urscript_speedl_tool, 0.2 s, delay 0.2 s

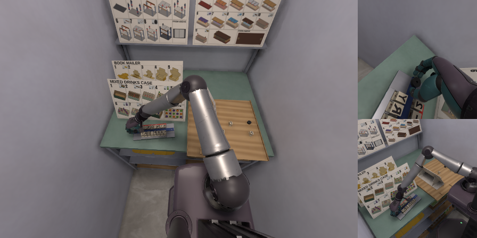R -300 798 408, -2 100 0, -100 -2 -7, 33, tips 15 23 124, 24 71 125, 6 71 125, -10 40 66, -21 39 59. Base. Head 3 57. Camera 842, 0 84 54, 100 0 0

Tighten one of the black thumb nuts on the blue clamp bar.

speedl(in_tool([0.001, 0.000, 0.000, 0.00, 0.07, -1.37]), a=5)
rq_move(197)
set_thumb([-0.001, 0.054, 0.000])
set_index([0.000, -0.029, -0.001])
set_middle([0.000, -0.049, 0.000])
set_ring([0.000, 0.000, 0.000])
set_little([0.000, 0.000, 0.000])
set_base([0.000, 0.000, 0.00])
set_head([0.00, 0.00])
